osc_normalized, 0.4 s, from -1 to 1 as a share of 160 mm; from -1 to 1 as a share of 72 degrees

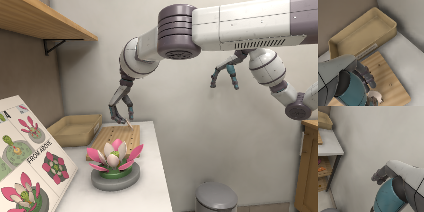R 685 -113 1021, 0 0 -100, 100 0 0, 119, tips 21 -14 152, 30 130 154, 6 130 155. L 935 361 883, -22 -28 -94, -54 -77 35, 21, tips 21 -38 154, 33 -79 154, 9 -78 155. Base. Camera 110 858 1151, 74 -64 -21, -66 -75 -2

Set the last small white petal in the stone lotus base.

[0.000, 0.000, 0.000, 0.000, 0.000, 0.000, -1.00, 0.000, 0.000, 0.000, 0.000, 0.000, 0.000, 0.000, 0.000, 0.000, -0.002, -0.001, -0.026, 0.000, 0.000, 0.000, 0.65, 0.003, -0.010, 0.000, 0.000, 0.000, 0.000, 0.000, 0.006, 0.000, 0.000, 0.000, 0.000]
